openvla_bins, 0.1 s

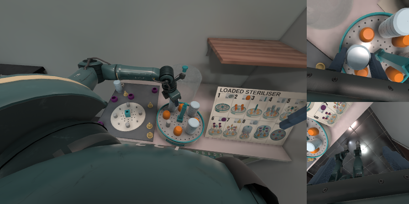R 394 85 243, 0 66 75, 80 45 -39, 110. L 121 -6 598, 32 51 80, 39 70 -60, 50. Base. Head 36 49. Camera 596, 0 -66 -75

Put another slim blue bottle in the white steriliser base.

128 128 128 128 128 128 255 128 128 128 128 128 128 153 128 128 128 128 128
